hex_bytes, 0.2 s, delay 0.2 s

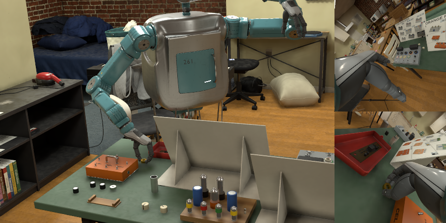R -146 782 1778, -1 100 0, 92 1 -40, 19, tips 16 29 124, 23 62 125, 6 63 125. L 515 315 1960, 0 100 0, -41 0 91, 96, tips 15 12 123, 21 -106 124, 4 -106 125. Base. Camera 807, -2 31 95, 100 6 0

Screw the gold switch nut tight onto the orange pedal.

8017FD7B1800800800F71800800800800800800800800800800800800800800800000800800800800800800800800800800800800
